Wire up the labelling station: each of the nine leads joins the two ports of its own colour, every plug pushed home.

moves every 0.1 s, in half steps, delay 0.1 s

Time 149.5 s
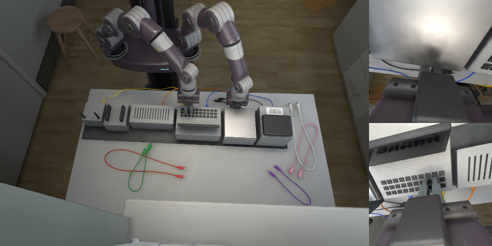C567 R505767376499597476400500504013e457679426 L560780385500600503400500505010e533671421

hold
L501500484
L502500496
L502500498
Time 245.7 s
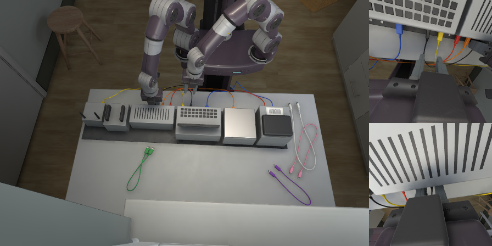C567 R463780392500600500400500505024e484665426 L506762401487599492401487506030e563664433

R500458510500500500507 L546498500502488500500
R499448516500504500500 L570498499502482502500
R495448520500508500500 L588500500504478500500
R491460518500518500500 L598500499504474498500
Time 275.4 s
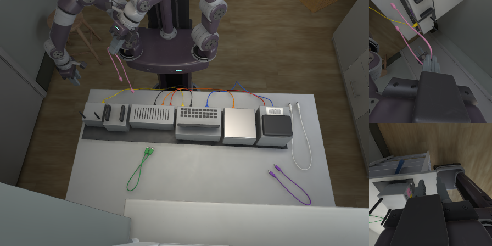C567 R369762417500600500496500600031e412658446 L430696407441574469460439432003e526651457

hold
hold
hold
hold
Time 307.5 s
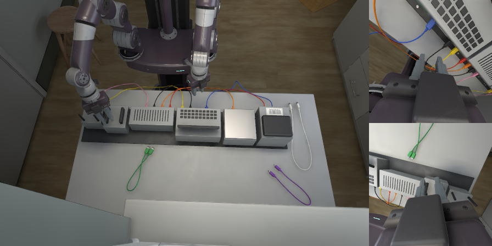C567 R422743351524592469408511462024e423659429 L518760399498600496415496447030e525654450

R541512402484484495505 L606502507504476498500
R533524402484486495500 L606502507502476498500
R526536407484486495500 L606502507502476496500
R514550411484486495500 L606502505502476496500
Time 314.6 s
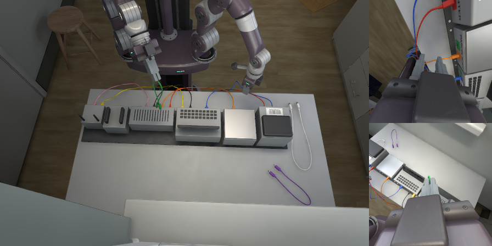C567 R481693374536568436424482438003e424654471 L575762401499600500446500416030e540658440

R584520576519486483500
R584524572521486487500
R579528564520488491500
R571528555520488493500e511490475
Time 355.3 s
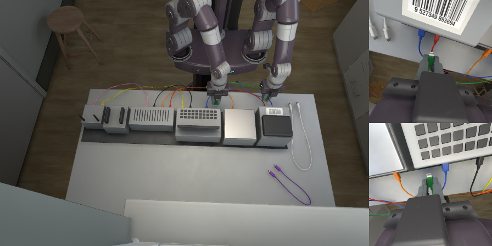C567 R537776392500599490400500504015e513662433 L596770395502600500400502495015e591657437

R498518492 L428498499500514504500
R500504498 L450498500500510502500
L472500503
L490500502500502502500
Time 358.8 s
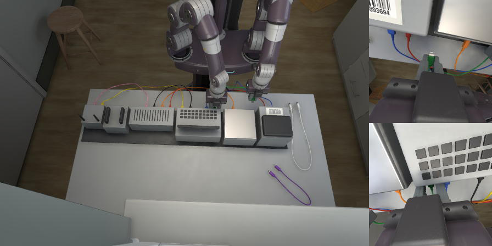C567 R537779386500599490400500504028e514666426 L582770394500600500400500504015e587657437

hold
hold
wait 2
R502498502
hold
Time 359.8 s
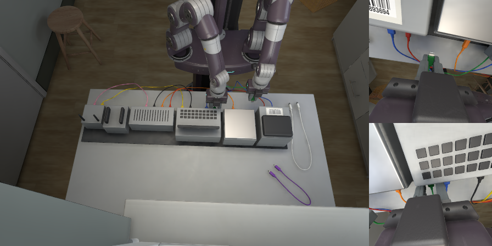C567 R537779386500599490400500504028e515666427 L582770395500600500400500504015e587657437

R493432514 L448500494
R484422509 L441514491
R459428490 L455528486
R436446469504502500500 L473536481
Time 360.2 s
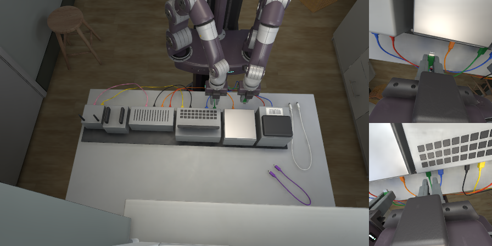C567 R534764388500599489400500504012e509660436 L571772393501600500400501504015e583658434

R430472455 L489534480
R435498447502500502500 L497530486
R460528452 L500518492
R484546463
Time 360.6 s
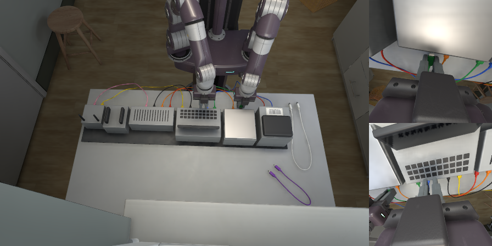C567 R520761377500600492400501504012e503659432 L569779389500600500400500504015e580663425

R495544480
R498532492
R500526502
R500526508
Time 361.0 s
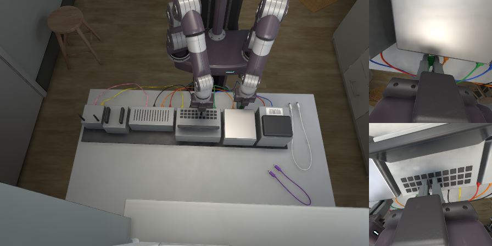C567 R520768374500600491400500504013e505662426 L569779389500600500400500505015e580663425

R498530508
hold
hold
hold
hold
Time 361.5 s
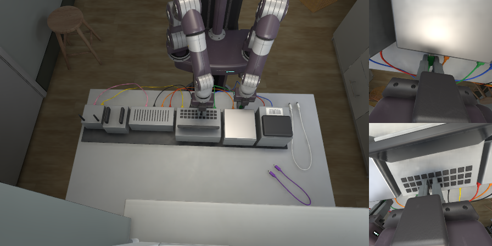C567 R520768374499599490400500504013e505662427 L569779389500600500400500504015e580663425

hold
L500498498
hold
L500498498
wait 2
L502500490
L503500484
L503500482
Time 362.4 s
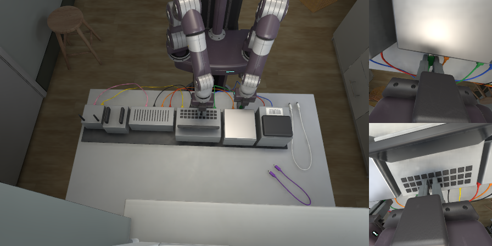C567 R520768374499599490400500504013e505662427 L569779388500600500400500504015e580663424

L501498484
L499498484
L499498484
L499498482
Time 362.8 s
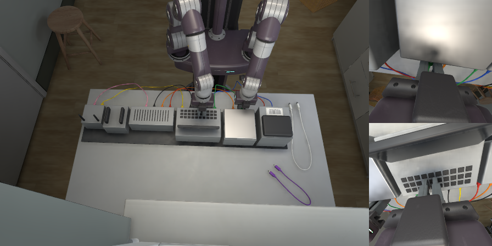C567 R520768374499599490400500504013e505662427 L569779385500600500400500505015e580664422

L499498480
hold
hold
hold
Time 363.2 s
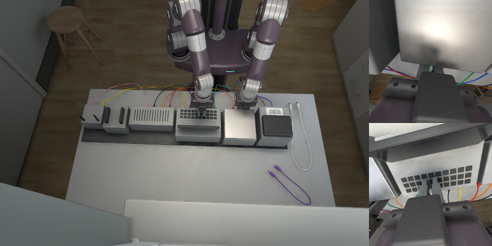C567 R520768374500599489400500504013e505662427 L569779384500600502400500505015e580664420

L499498478
L499498474
hold
hold
L499498478
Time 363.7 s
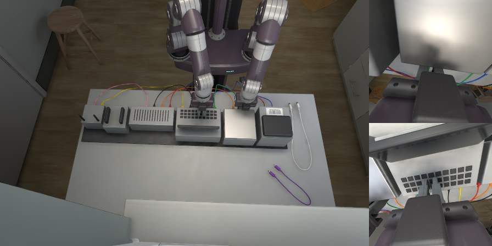C567 R520768374500599489400500504013e505662427 L569779383500600502400500505015e580665420

hold
hold
L499498474
L499498472
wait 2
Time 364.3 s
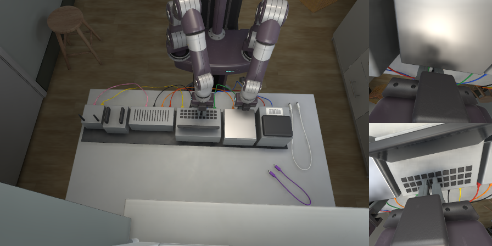C567 R520768374500599489400500504013e505662427 L569779383500600502400500505015e580665419

L499500484
L500500494
L500498498
R498526508 L500498498498500500513
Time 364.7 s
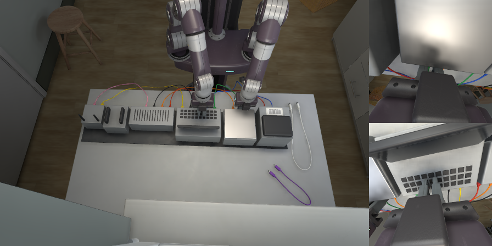C567 R520768374500599490400500504013e505662427 L569779383500600500400500505015e580664420

R498512506
R496494508
R497478522
R502464538
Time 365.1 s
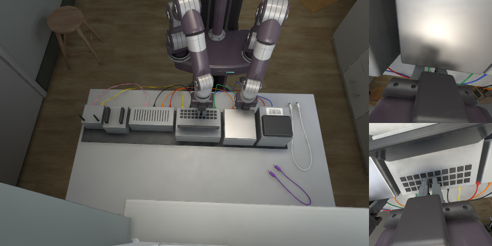C567 R520766376500600491400500504012e504661429 L569779383500600500400500505028e580664421

R505464560
R506470574
R503476568
R502484550
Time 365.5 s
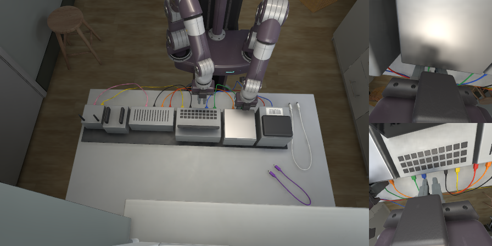C567 R521759389500600490400500504012e500656443 L569779383500600500400500505028e580664421

R501492526
hold
hold
hold
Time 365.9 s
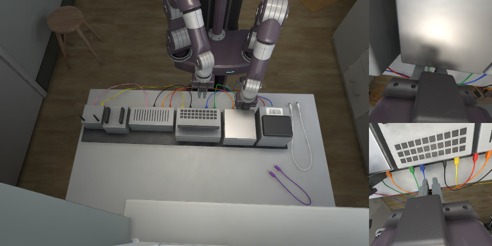C567 R521758392500600491400500504012e500656446 L569779383500600500400500505028e580664421

hold
hold
L500502502
L500502504
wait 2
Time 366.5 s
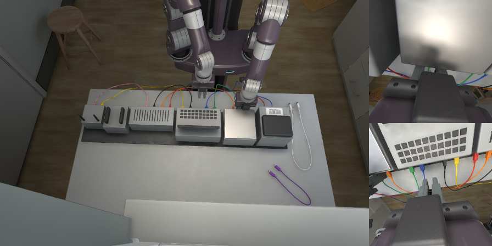C567 R521758392500600491400500504012e500656446 L569779383500600500400500505028e580664421

hold
R482500507500508498518 L500478504496500500500
R463500512502518498500 L500454508494500500500
R445500517502526498500 L502428508490500500500
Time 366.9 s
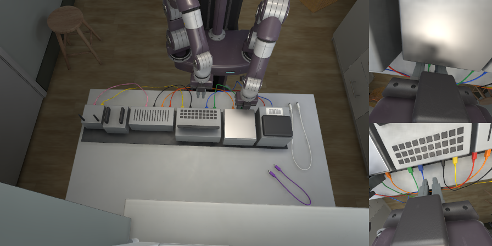C567 R518758393500600491400501508027e499655446 L569776383500600498400500505028e580663423

R431502519502532498500 L508412500488502501500
R425504520502536498500 L517408483486502503500
R423504520502536500500 L524410463486502503500
R423504520502536500500 L529420445486502501500
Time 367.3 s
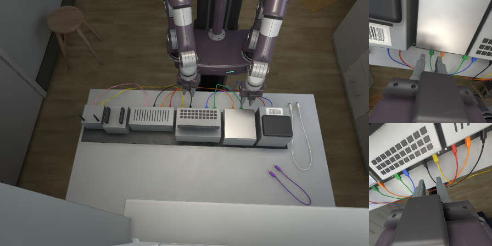C567 R502759397501600493406503535030e495655452 L573756380498599487400498506028e586655441

R423502520502536500500e492492508 L535428432486502501500e506498508
R423502520502536500500e494494502 L542438424486502501500
R421504518504538500500 L548450420486502501500
R421504520504538500500 L552466417486500499500
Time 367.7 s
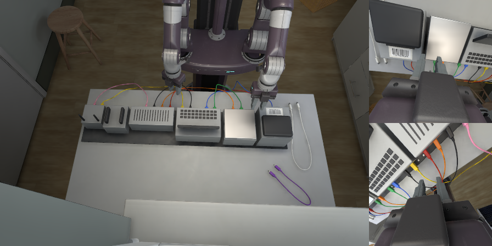C567 R485760401501600494419504559030e493654453 L581742365496597478400498507028e588655440

R423502520502536502500 L556478413484500499500
R423502520502536502500 L562490413484502501500
R423504520504536502500 L564498415484502501500
R421504522504536502500 L564502415484500499500
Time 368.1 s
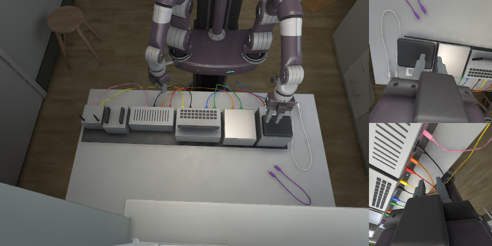C567 R471760404501600495435504576030e492654453 L592739349495595469400498509028e590657432

R421502520502536502500 L564502413482500499500
R421502522502538502500 L566502413482502501500
R421502522504538502500 L566502415484502501500
R421502522504536500500 L564510417484500499500
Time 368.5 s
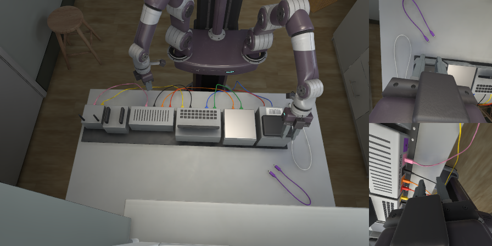C567 R452761409501600497462503592030e485655448 L607740328494591458401498510028e597664416

R423502520504536502500 L562520417482500499500
R425502520502536502500 L558532421482500501500
R429502519502534502500 L557544425484502501500
R441502517502528502500 L553558431484502499500
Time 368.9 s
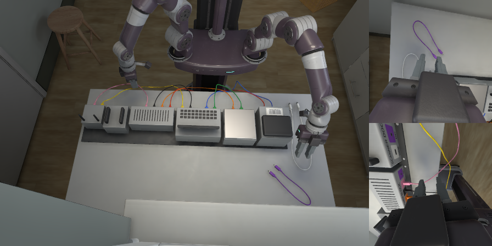C567 R437762413501600499486501599030e477657445 L619747311493586449401498511028e605674403

R457500512502520502500 L549566438482500499500
R478500507502510502500 L547570440482500501500
L547570440484500501500
R500498502 L545568442484500499500
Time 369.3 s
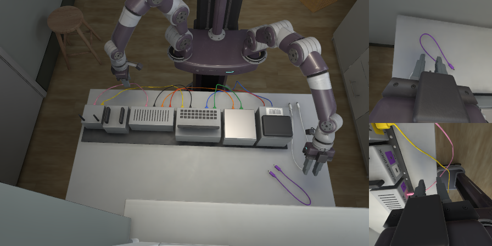C567 R431762414500600500496500600030e473658444 L629762297492580440401499512028e612689393

L541564446484500499500
L532550458486500501500
L523534473490500500500
L513516487
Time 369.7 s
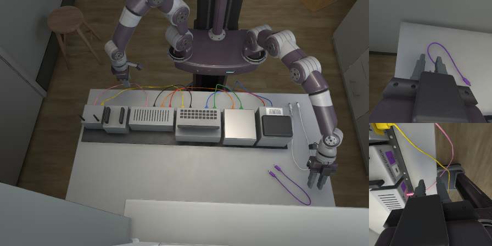C567 R431762414500600500495500600030e473658444 L636773288491574434401500513028e617704387

hold
L500500500
hold
Re506510504 L498500500500500500492
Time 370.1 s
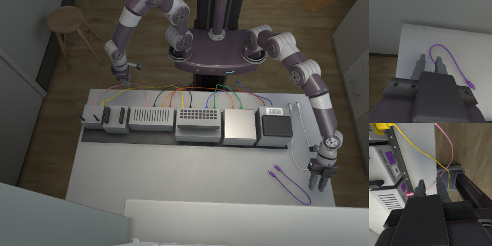C567 R431762414500600500496500600030e473658444 L636774287491574433401500513028e617705386

L497506488502496500500
L495516474504492500500
L492522460504490500500
L490530456504490500500
